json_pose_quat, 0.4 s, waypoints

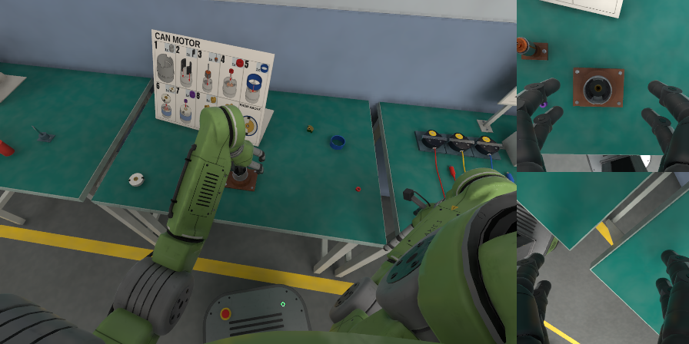R 236 -444 43, 2 0 -100, 54 -84 1, 126, tips 18 -74 147, 18 74 147, -18 74 147, -18 -74 147. L 490 -16 109, 31 -11 -94, -29 -96 1, 98, tips 19 58 147, 18 -56 146, -18 -57 147, -18 57 147. Base. Camera 100 -11 683, 52 -8 -85, -15 -99 0
{"right": {"position": [0.236, -0.444, 0.043], "rotation": [0.001, 0.960, 0.281, 0.009], "gripper": 0.126, "thumb": [0.018, -0.074, 0.147], "index": [0.018, 0.074, 0.147], "middle": [-0.018, 0.074, 0.147], "ring": [-0.018, -0.074, 0.147]}, "left": {"position": [0.490, -0.016, 0.109], "rotation": [0.032, 0.975, -0.145, 0.164], "gripper": 0.098, "thumb": [0.019, 0.058, 0.147], "index": [0.018, -0.056, 0.146], "middle": [-0.018, -0.057, 0.147], "ring": [-0.018, 0.057, 0.147]}, "base": [0.000, 0.000, 0.000]}

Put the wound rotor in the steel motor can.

{"left": {"position": [0.523, 0.009, 0.119], "rotation": [0.032, 0.976, -0.134, 0.172], "gripper": 0.070, "thumb": [0.019, 0.047, 0.147], "index": [0.018, -0.036, 0.136], "middle": [-0.018, -0.039, 0.139], "ring": [-0.018, 0.039, 0.139]}}
